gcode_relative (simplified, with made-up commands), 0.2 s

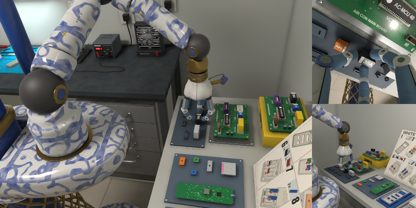R 437 202 30, 0 0 -100, -10 -100 0, 26, tips 0 -21 147, 18 10 147, -18 11 147. Base. Camera 446 -527 629, -16 79 -59, 99 12 -11

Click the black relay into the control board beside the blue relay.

G91 G1 X0.0 Y0.0 Z0.0 A0.0 B0.0 C0.0 S16.5
M100 (thumb) 0.0 5.7 0.3
M100 (index) -4.4 -2.1 -0.1
M100 (middle) 5.2 -2.9 -0.2
